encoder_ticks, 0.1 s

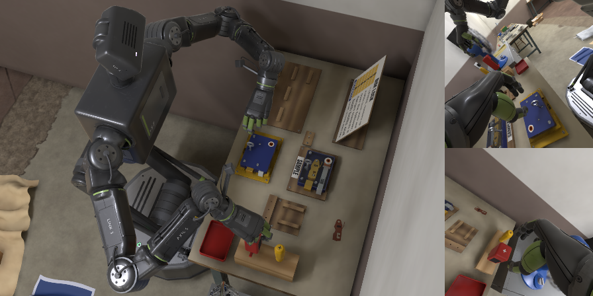R joints 64 56 -46 122 57 -95 55, 471 -242 283, 1 2 -100, 100 -5 0, 59, tips 15 10 124, 23 84 125, 7 84 125, -10 40 66, -21 39 60. L joints 27 53 -29 119 99 -75 -51, 346 146 161, 0 -21 -98, 7 97 -21, 30, tips 15 -24 124, 24 -69 125, 6 -69 125, -10 -40 66, -22 -39 59. Torso joints 444. Base. Camera 669 -725 1755, -22 42 -88, 94 33 -7
2773,2690,1525,3439,2693,970,2671,59,15,10,124,23,84,125,7,84,125,-10,40,66,-21,39,60,2353,2646,1715,3397,3176,1195,1468,30,15,-24,124,24,-69,125,6,-69,125,-10,-40,66,-22,-39,59,444,0,0,2048

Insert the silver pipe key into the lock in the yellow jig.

done
